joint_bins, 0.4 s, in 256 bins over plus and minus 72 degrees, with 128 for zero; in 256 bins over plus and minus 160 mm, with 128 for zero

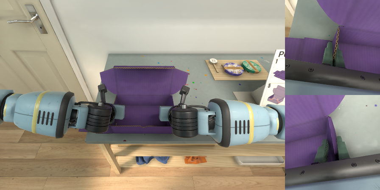R joints 93 34 -97 118 20 -83 94, 518 -116 40, 70 -1 -72, -2 -100 0, 22. L joints 105 33 -112 113 22 -68 98, 539 115 24, 69 -7 -72, -10 -100 0, 3. Torso joints 423. Base. Head 0 50. Camera 181 1 527, 65 0 -76, 0 -100 0

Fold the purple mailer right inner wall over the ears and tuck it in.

129 128 129 129 129 128 127 25 128 128 128 128 128 128 128 7 128 128 128 128 128 128
